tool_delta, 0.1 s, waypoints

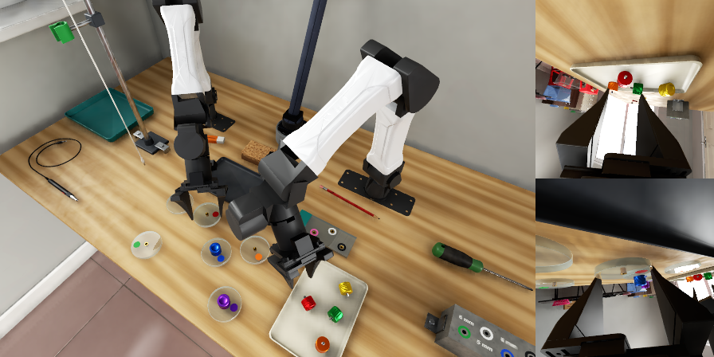R -156 609 389, 9 72 -69, 99 1 13, 68. L 60 576 215, 33 71 -62, 88 0 47, 42. Camera 634, 0 77 64, 100 1 0

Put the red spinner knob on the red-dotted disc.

R501500501501501501491 L500500500500499500500
